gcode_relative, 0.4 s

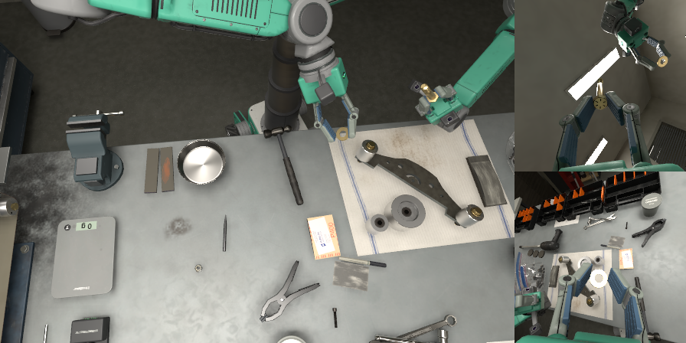R 487 -169 428, 68 13 -72, -37 -78 -50, 26. L 492 44 418, 0 -64 77, 0 -77 -64, 19. Base. Camera 684 -434 1010, -31 14 -94, 41 91 0

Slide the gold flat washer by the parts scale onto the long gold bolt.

T1 G91 G1 X-13.3 Y70.3 Z58.6 A4.4 B-1.3 C4.0 S19.0
T2 G91 G1 X0.0 Y0.4 Z0.0 A0.0 B0.0 C0.0 S0.5
